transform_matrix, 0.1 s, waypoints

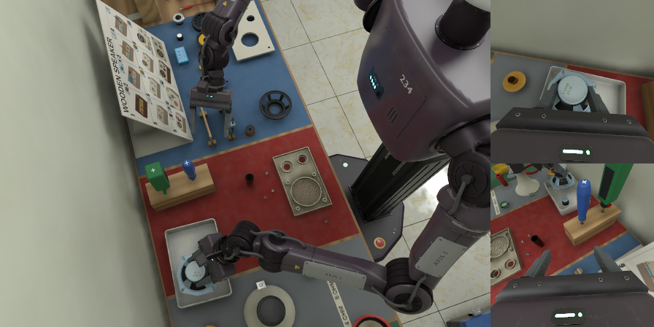R 487 -199 147, 30 64 -71, 90 -43 0, 85. L 626 162 97, 66 6 -75, 10 -99 0, 56. Base. Camera 513 323 1149, -9 -36 -93, -96 29 -3
right matrix: 0.306 0.902 0.305 0.487 0.637 -0.432 0.639 -0.199 0.708 -0.002 -0.706 0.147; gripper: 0.085
left matrix: 0.741 0.101 0.664 0.626 0.078 -0.995 0.065 0.162 0.667 0.004 -0.745 0.097; gripper: 0.056
base: 0.000 0.000 0.000

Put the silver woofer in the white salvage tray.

right matrix: 0.306 0.900 0.312 0.487 0.636 -0.437 0.636 -0.198 0.708 0.004 -0.706 0.147
left matrix: 0.739 0.098 0.667 0.627 0.073 -0.995 0.065 0.162 0.670 0.000 -0.742 0.091; gripper: 0.042
base: 0.001 0.001 0.001
